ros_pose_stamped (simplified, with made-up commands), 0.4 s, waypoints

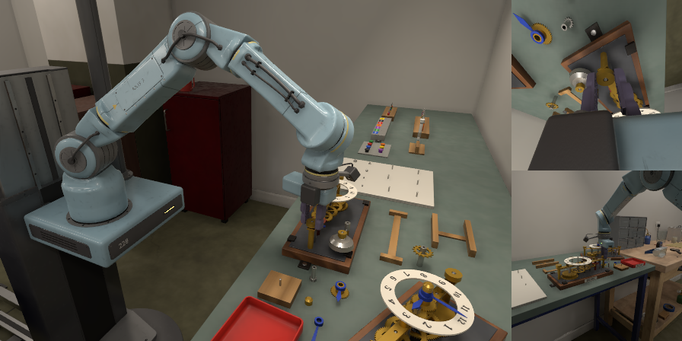R 654 36 93, 1 -1 -100, -95 30 -1, 23. Base. Camera 781 -530 461, -39 83 -41, 91 42 0
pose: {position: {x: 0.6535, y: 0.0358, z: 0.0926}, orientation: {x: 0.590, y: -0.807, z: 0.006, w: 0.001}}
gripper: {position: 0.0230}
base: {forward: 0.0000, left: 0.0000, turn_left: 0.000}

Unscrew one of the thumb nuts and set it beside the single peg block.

pose: {position: {x: 0.6517, y: 0.0472, z: 0.0917}, orientation: {x: 0.892, y: -0.452, z: 0.005, w: 0.004}}
gripper: {position: 0.0004}
